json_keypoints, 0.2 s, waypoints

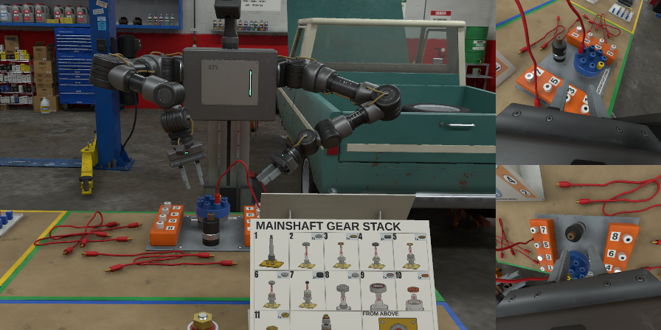R 528 -113 217, -1 26 -97, 22 -94 -26, 34. L 372 116 183, 25 -77 -59, -95 -32 1, 34. Base. Camera 2073 -21 697, -96 5 -26, 4 100 2
{"right": {"points": [529.9, -144.0, 332.4, 522.5, -87.2, 223.5, 534.5, -138.2, 209.6]}, "left": {"points": [341.8, 208.2, 253.7, 346.2, 107.4, 183.3, 397.5, 124.8, 182.5]}, "base": [0.0, 0.0, 0.000]}

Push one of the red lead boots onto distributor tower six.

{"right": {"points": [547.2, -141.8, 302.2, 549.3, -81.5, 195.0, 544.5, -133.1, 179.5]}, "left": {"points": [369.5, 212.4, 249.5, 371.9, 120.5, 167.7, 422.9, 138.9, 166.5]}}
